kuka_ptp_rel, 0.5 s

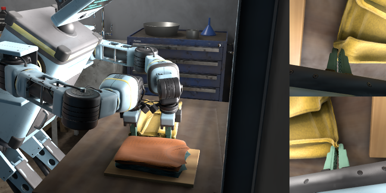R joints 116 33 -94 119 84 -72 81, 415 -52 15, -1 25 -97, 8 -97 -25, 6. L joints 118 -8 -94 59 84 -99 -107, 543 -41 15, -2 25 -97, -10 96 25, 5. Torso joints 338. Base. Camera 745 -1215 575, -23 92 -32, 97 25 1

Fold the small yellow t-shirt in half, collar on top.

R: PTP_REL {A1 1.47, A2 -0.91, A3 1.16, A4 -0.05, A5 1.97, A6 -1.80, A7 0.77}
R: GRIP(7.1)
L: PTP_REL {A1 1.16, A2 1.69, A3 1.39, A4 2.63, A5 0.57, A6 -0.73, A7 0.35}
L: GRIP(6.5)
